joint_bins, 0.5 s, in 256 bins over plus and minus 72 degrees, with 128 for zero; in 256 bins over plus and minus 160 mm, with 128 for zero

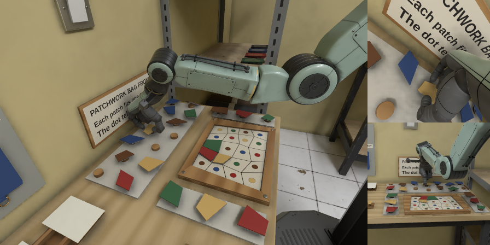R joints 9 32 70 -20 -75 21, 737 -165 5, -16 -9 -98, 84 -54 -9, 22, tips 22 27 128, 22 85 130, 8 52 90, -13 49 80. Torso joints 690. Base. Camera 606 403 384, 2 -85 -53, -100 1 -4

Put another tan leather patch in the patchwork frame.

128 128 127 128 129 128 34 128 131 128 128 124 128 128 128 128 128 128 128 128 128 128 128
